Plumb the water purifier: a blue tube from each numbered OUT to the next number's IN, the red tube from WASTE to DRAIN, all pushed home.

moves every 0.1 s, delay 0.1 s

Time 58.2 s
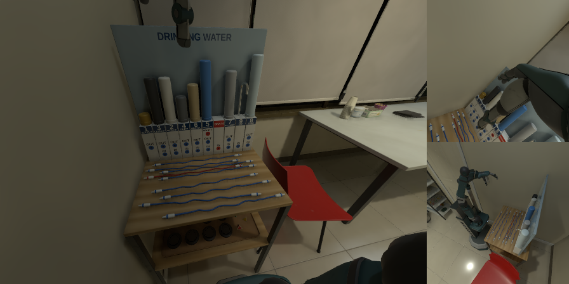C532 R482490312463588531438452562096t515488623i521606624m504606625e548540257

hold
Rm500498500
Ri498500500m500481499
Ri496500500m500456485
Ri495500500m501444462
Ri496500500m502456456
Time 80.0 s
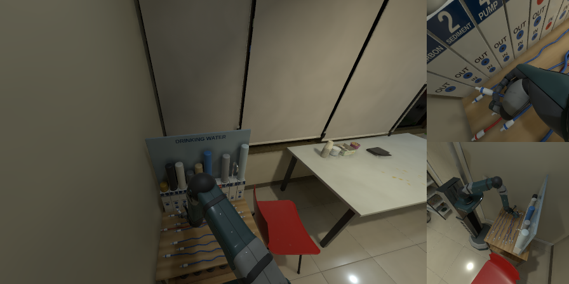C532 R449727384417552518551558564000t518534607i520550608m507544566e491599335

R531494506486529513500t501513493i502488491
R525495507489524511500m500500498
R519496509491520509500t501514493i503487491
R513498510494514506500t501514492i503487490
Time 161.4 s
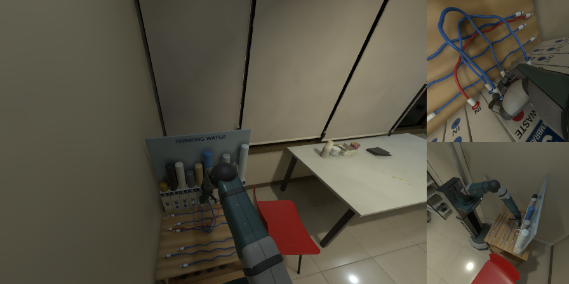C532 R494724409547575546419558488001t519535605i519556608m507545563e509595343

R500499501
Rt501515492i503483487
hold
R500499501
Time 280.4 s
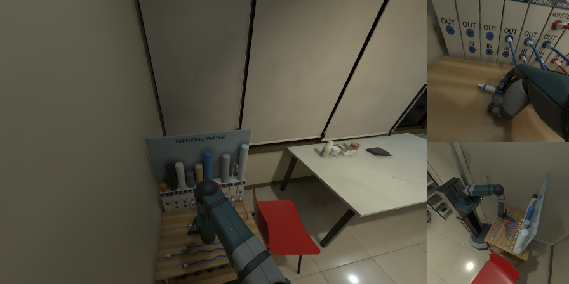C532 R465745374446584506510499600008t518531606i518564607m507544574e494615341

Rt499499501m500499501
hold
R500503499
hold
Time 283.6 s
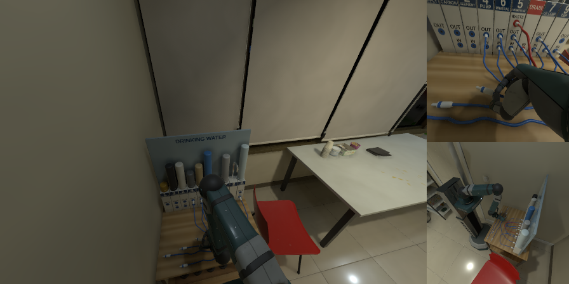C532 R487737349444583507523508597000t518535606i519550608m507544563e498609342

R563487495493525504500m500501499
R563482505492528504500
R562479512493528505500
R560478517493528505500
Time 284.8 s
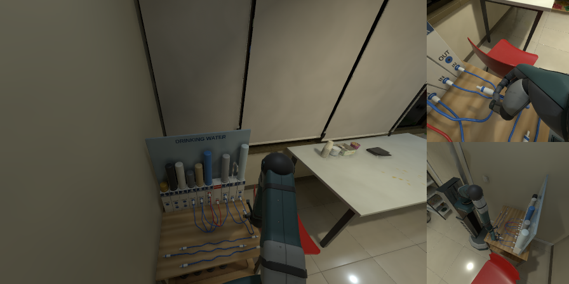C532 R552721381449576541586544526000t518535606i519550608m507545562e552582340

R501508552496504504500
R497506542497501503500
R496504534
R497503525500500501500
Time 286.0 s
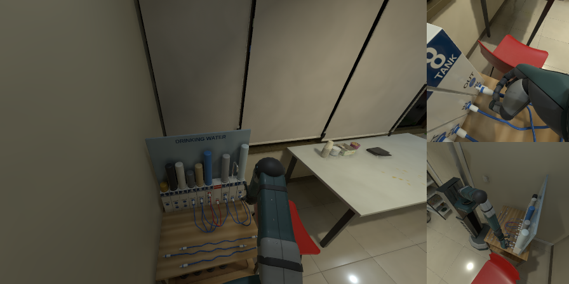C532 R551724408446575539584551519000t518535607i520550608m507545562e549591345

hold
hold
R500500500501501500500
R500500501502502501500
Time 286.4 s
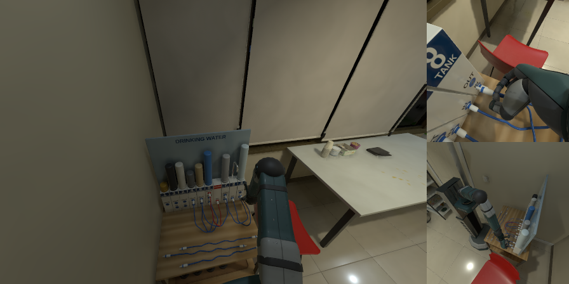C532 R551724408446574539584551519000t518535607i520550608m507545562e549591345

R500501502502503501500
R501501503503504502500
R501500503503504502500
R501500502503504502500
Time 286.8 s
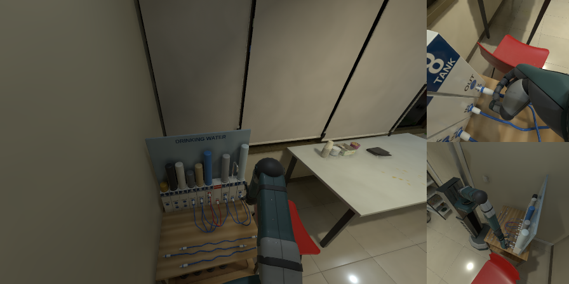C532 R551724410446572545584552517000t518535607i520550608m507545562e549592345

R500501502
R500501501501502501500
R500500501501501500500
hold
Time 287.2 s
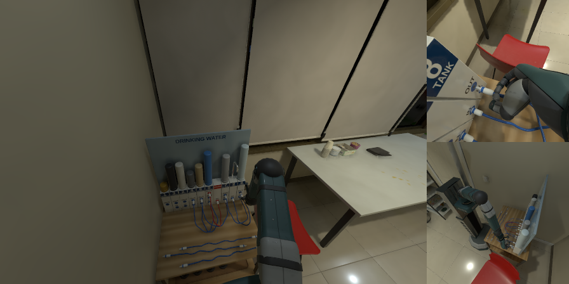C532 R551725410447570548583553515000t518535607i520550608m507545562e549592346

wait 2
R500500501
R500500502
R500500503
R499500504500500500500
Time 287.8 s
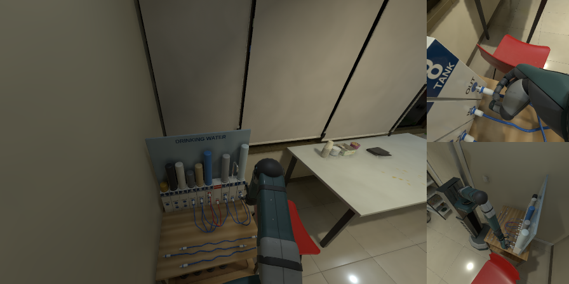C532 R551725411447570549584553516000t518535607i520550608m507545562e549593346

R499500504
R499499505
R500499505
R500499506t500508496i501491494
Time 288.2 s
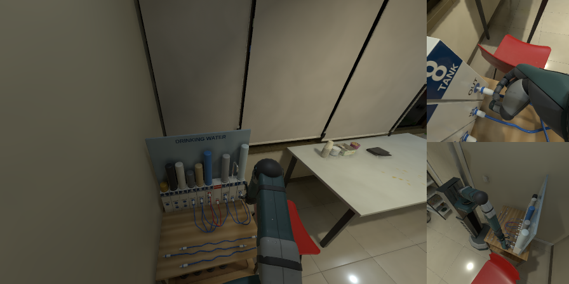C532 R551724413447570548583553516000t518535607i520550608m507545562e549593346

R499499507t500510495i501490493
R499499506t501511494i502489492
Rt501513494i502488491
R500499504t501514493i502486490
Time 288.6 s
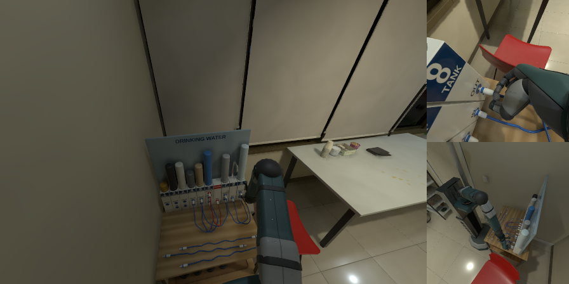C532 R551724414447569548583553516000t518535606i520550608m507545562e549594346

Rt501515492i503485489
hold
hold
R499500506501501501500
R499499509502502501500
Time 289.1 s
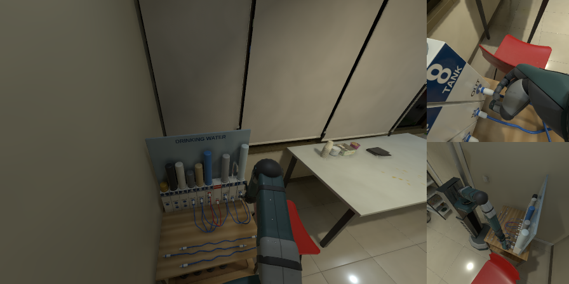C532 R551724414447569548583553516000t518535606i519550608m507545562e549594347

R499498513502502501500
R499498516
R499498518501500500500
R500496519
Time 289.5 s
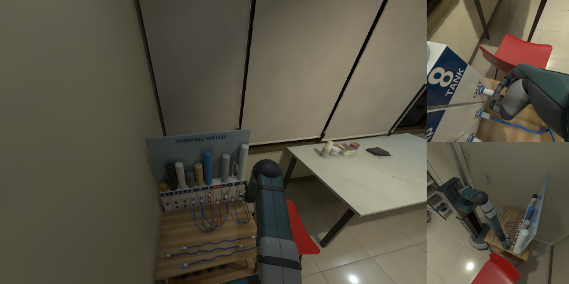C532 R550724416447568550583554514000t518535606i519550608m507545562e548595347

hold
R501496518
R500498509
R500500501
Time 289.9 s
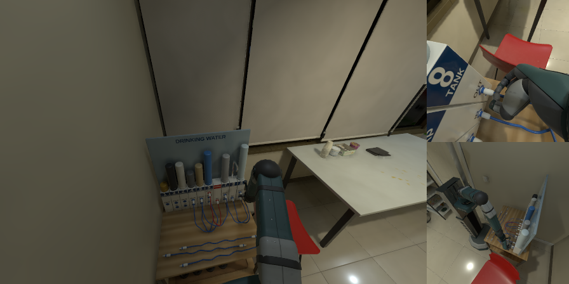C532 R550724417447568550583554514000t518535606i519550608m507545562e548595348

R500501499
hold
hold
hold
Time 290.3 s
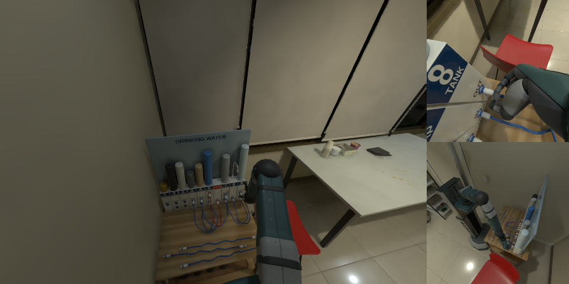C532 R551724415447567551583554515000t518535606i519550608m507545562e549594347

Rt501513493i503488491m500500501
Rt500506496i501498495m500499505
Rt500498500i499509499m500497507
Rt499495501i498513500m500499510
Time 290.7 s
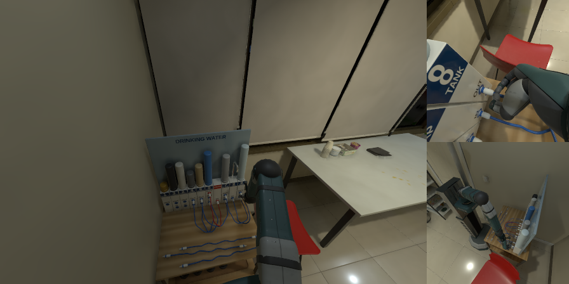C532 R551724415447568551583554515000t518535606i519551608m507545564e548594347

Rt499493501i498513500m500499507
Ri499507501m499501506
Rt500498500
Rm499501503
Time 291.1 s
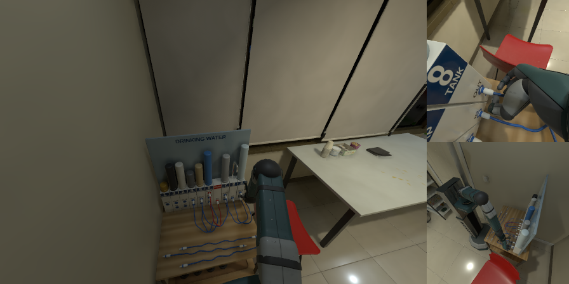C532 R551724415447568551583554515008t517530606i518563607m507543572e548594347

Rt500501500i500499500m500501503
hold
R500498499
R502494497500501500500m500501501
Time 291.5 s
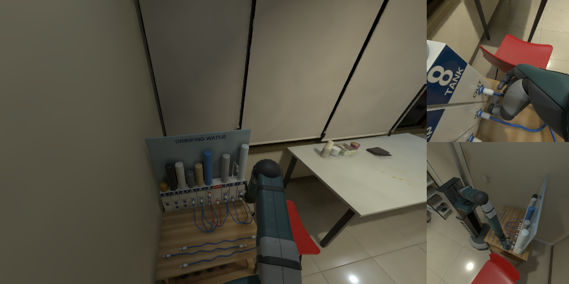C532 R551724415447568551583554515009t517530606i518564608m506543575e549594347

R503488493
R503480490m500500499
R494477485501497499500
R480478479502492497500m500499498
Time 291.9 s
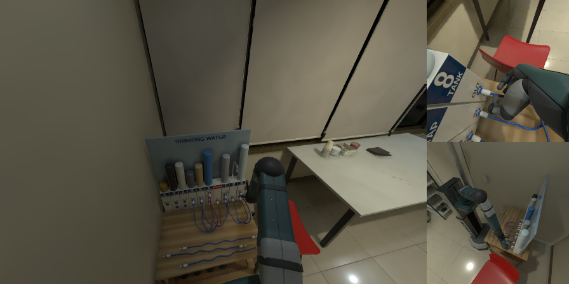C532 R552719412448568552583554514008t517530606i518564608m506544576e549589344

R465482473503488496500
R455484467503484495500m500500499
R449484464504481494500
R447484463504480494500
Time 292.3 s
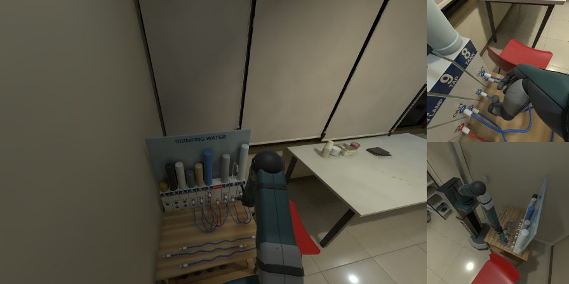C532 R542712403444569547583549527008t517530606i518563608m506543574e543579340

R446485463504480494500
R446485463505479495500
R445485463505478495500
R445485462505477495500
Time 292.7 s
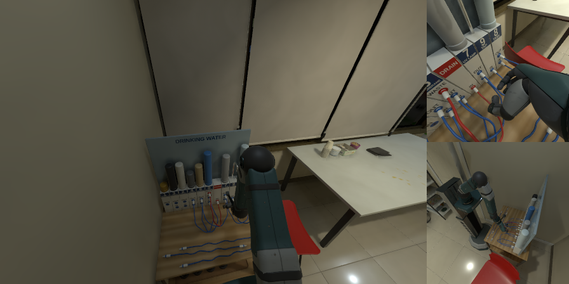C532 R518704384438572532573538557008t517530606i518563608m506544574e531571334

R444489462506476495500
R444498462506476495500
R445511463506476496500
R448525466506477496500
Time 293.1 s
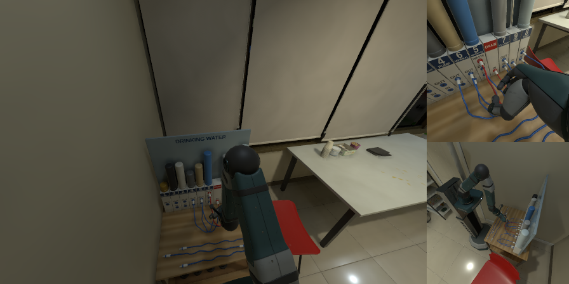C532 R495700368436575517552526581008t517530606i518563608m506544574e517567329

R454537469506479496500
R460547473506481497500
R465551476506483498500
R470548479505485498500
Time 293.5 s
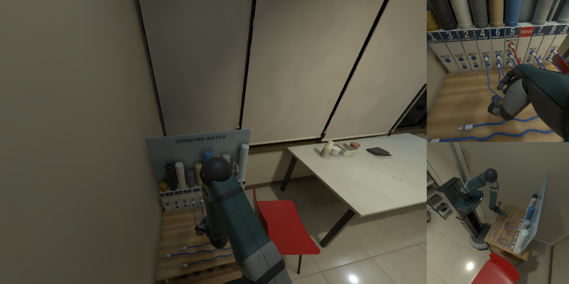C532 R477715354438578504525515595008t517530606i518563608m506544574e499584333

R475541482504488498500
R480534485504490499500
R485527488503492499500
R489519492502494499500
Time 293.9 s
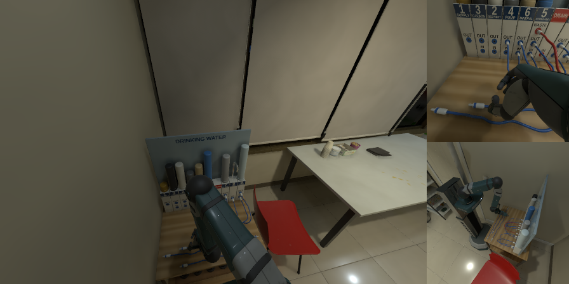C532 R467731347440580498509509599008t517530606i518563608m506544574e487604334

R493511495
hold
R500501499500500500500
hold
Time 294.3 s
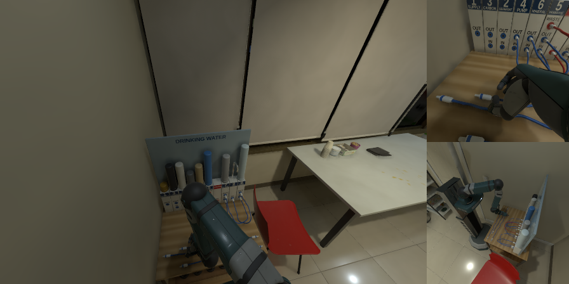C532 R463738344441581496502506600008t517530606i518563608m506544574e483610333

R500500500
R498504500
R495510500500499500500
R495515499
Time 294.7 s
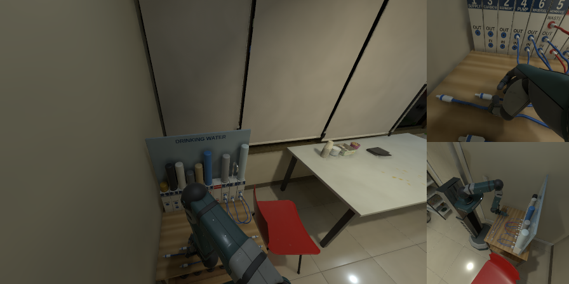C532 R463739344441581496501506600008t517530606i518563608m506544574e483611333

R496515499501499500500
R498512500
R500509500500500500500
R500505500
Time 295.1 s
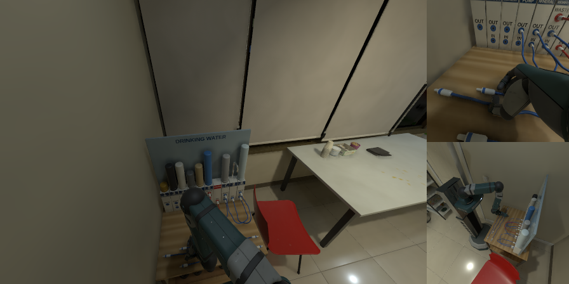C532 R461745343441581496500505600008t517530606i518563607m506544574e482617333

hold
R500504500
hold
hold
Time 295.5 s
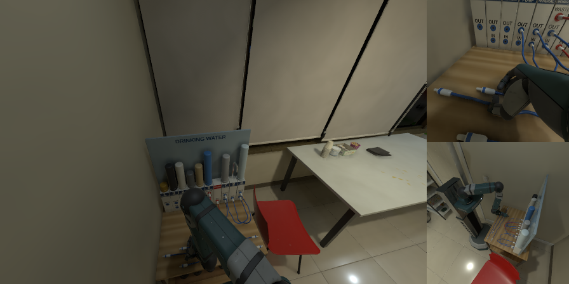C532 R461745343441581496500505600008t518530606i518563607m506544574e481617333

Rt500505500i500496501
hold
Rt500500501i500496501
Rt499499500i500496501
Ri500496501
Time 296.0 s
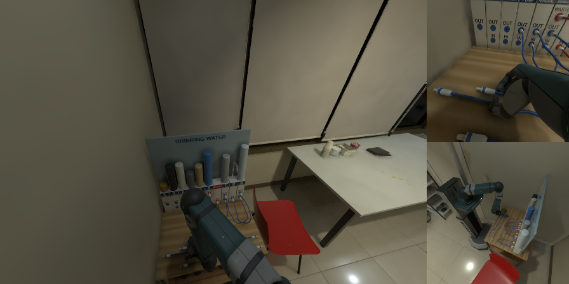C532 R461745344441581496500505600005t518532606i518560607m506544574e482617333

Ri500496500
Ri500496500
Ri500496500
Ri500496501
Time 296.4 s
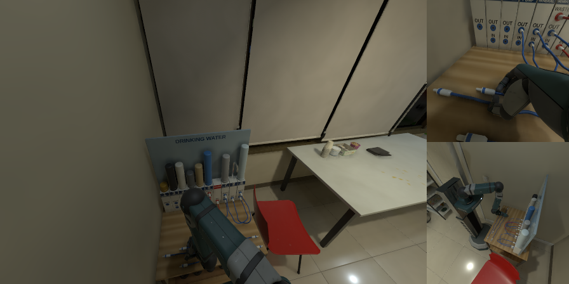C532 R461745344441581495500505600003t518531606i519556607m506544574e482617333

Ri500496501
Ri500496500
Ri501496500
Ri500499500
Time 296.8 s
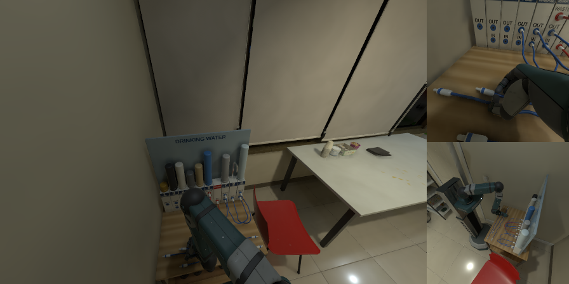C532 R461745343441581495500506600001t518531606i519551608m506543574e481617333

Rt500503499i501497498
R501501500t500504499m500500498
R501497500i501496498m500500497
R500488502500501500500t500504499
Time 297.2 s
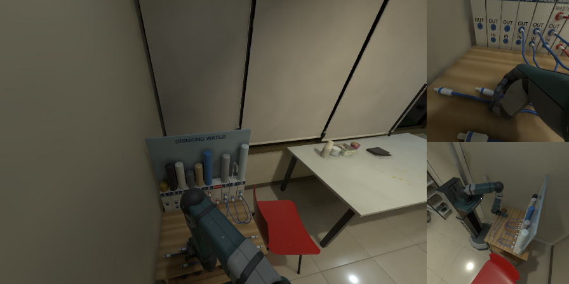C532 R461745343441581495500506600000t518534605i520550607m506544573e482617333

R500479504498503501500t500504499i501494497m500500497
R499472510494507503500t500505498i501493496m500500497
R497468518490513506500t500506497i500492495m500500497
R495464526485520509500m500500497
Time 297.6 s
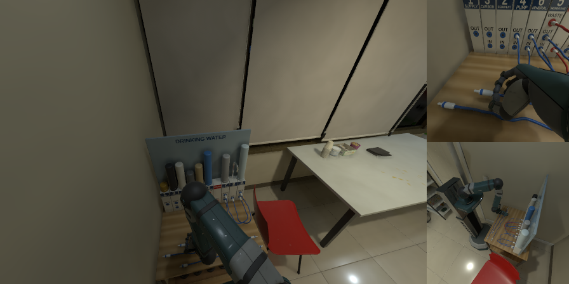C532 R460735346438578495507512599000t519535606i523550608m506544569e483608332

R493460534481525511500t499507497m500500497
R492462541479529511500t500508496i499491494m500500497
R491469546478531512500t500509495i499490493m500500497
R491477549478533511500t500510495m500501498
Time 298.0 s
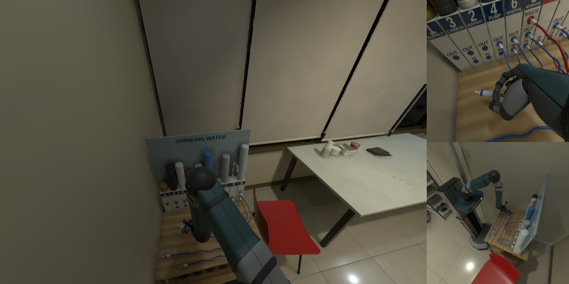C532 R457721359427568499534538586000t518535606i521550608m506544566e490588330

R491483551479534511500i502489492
R492497545481532510500t501511494i502488491
R495519533484528508500
R498536520488521505500t501512494i503487491
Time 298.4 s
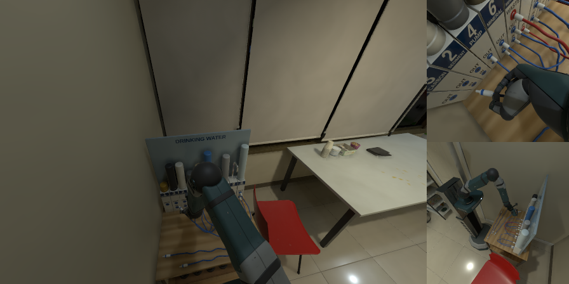C532 R452714380420557518559567546000t518535606i519550609m506545564e494583330

R500543508492515503500t501513493i503487490
R501540503494510502500i503486490
R501533503496507502500t501514492i503486489
R500522506498505501500t501513493i503487490m500500499
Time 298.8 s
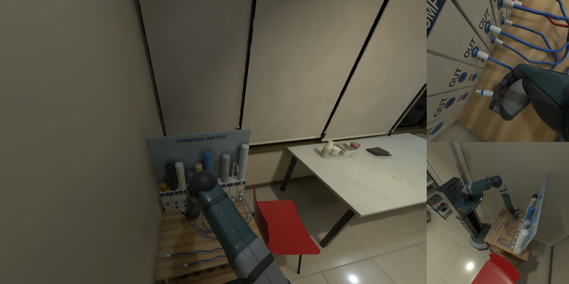C532 R451732386423556530563576519000t518535606i519550609m506545564e491598335

R500511508499503501500t501509496i502490493
R499504507t501507497i502492494
R499501504500501500500
hold
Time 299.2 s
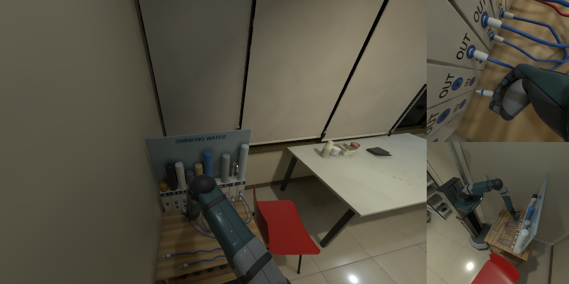C532 R451736389424556532563576516000t518535606i519550609m506545563e490604337

R500500500500500500500
hold
hold
R499500500500501501500
R499500500500503502500
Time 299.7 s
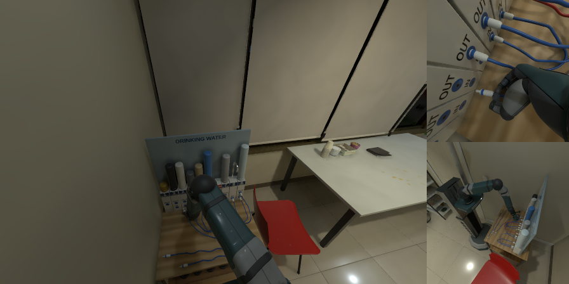C532 R451736389424556533563576515000t518535606i519550609m506545563e491604337

R499500500501504503500
R499501500501504503500
R499501500501505504500
R499501501500506505500
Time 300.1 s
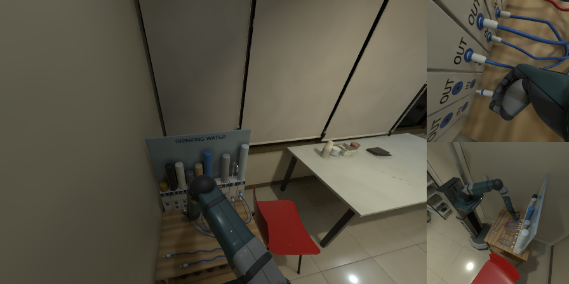C532 R451736390424553538560579512000t518535606i519550609m506545563e490605337

R499501501500507505500
R500501501501507506500
R500501501501507506500
R499501501500507505500
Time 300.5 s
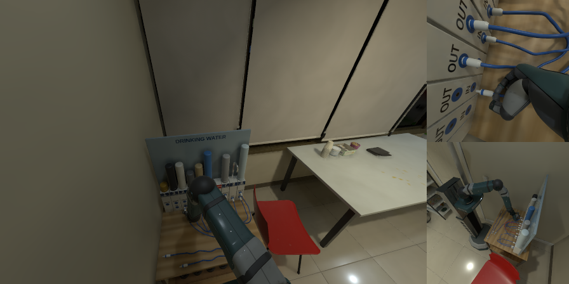C532 R451736391424546546555583507000t518535606i519550609m506545563e490606337

R499500501500506505500
R499500501501504504500
R499501500501503503500
R499501500500503503500
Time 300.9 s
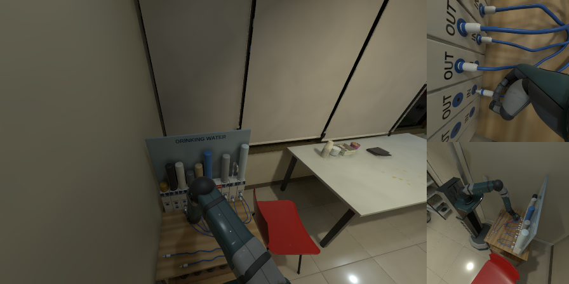C532 R451736392425541552550586503000t518535606i519550609m506545563e490607337

hold
R500500500500501501500
R500500500500501501500
hold
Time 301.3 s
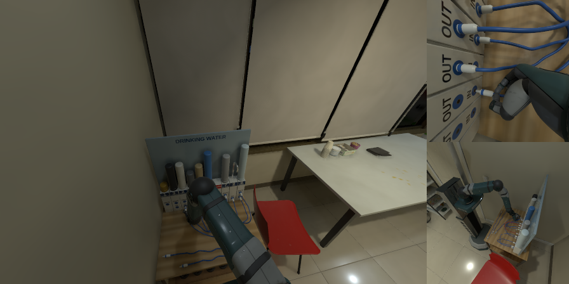C532 R451736392426540554548587502000t518535606i519550609m506545563e490607337

hold
hold
hold
R499500499
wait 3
R499500500
R499501501
R499501502
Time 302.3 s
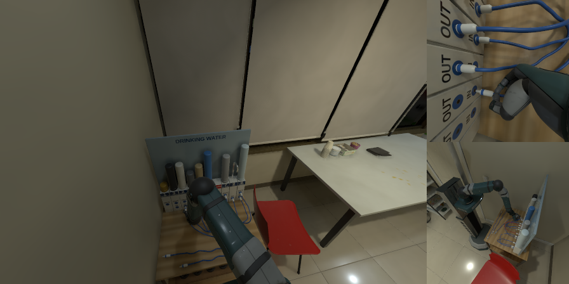C532 R451736392426540555548588501000t518535606i519550609m506545563e489607337

R499500502
R498499503
R498499504
R498500505
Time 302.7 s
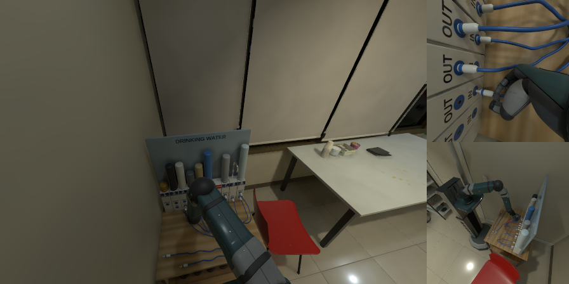C532 R451736393426540555548588501000t518535606i519550609m506545563e490608337

R498500505
R497499506t501508496i502490493
R497498507t501510495i503489492
Rt501511494i503488491
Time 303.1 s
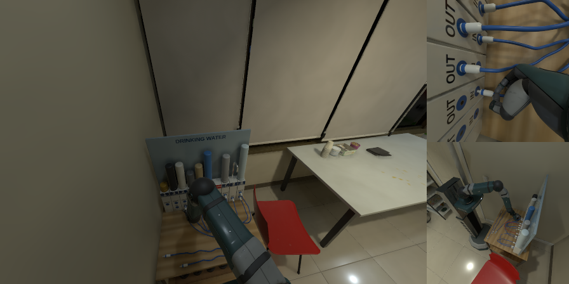C532 R450737394426540555548588501000t518535606i519551608m506545563e490609338

Rt501513493i503487490
Rt501514492i503485489
R497499504t502515492
hold
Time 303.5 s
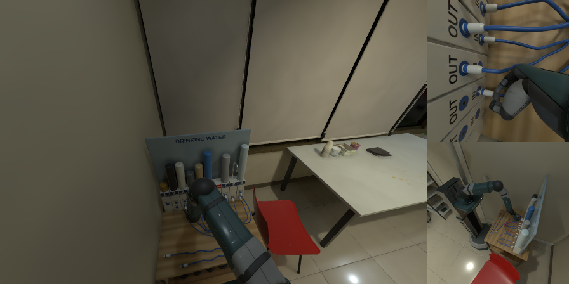C532 R450736395427540555548588501000t518535606i519551608m506545563e490609338

Ri503485489
hold
R496498506500500500500
R495497509499500500500
R494496512
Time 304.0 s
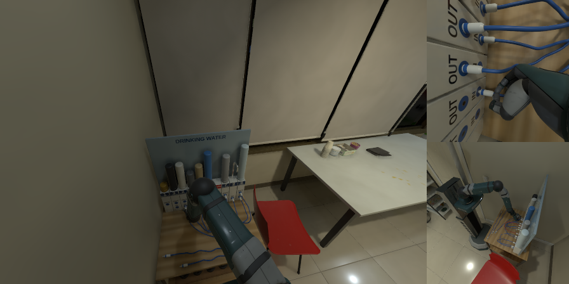C532 R450737395427540555548588501000t518535606i519551608m506545563e490609338

R492496516500500500500
R491496518
R491495517
R491495517
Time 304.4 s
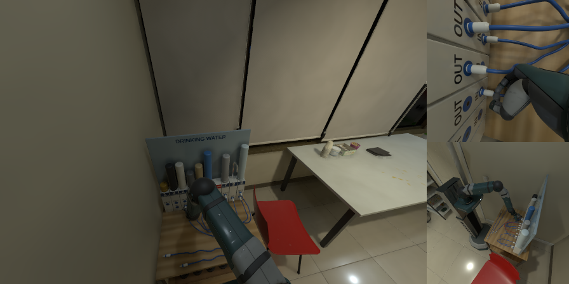C532 R450736397427541555549587499000t518535605i519551608m506545563e490609339

R492495515
R496498508
R499500500
R500500499
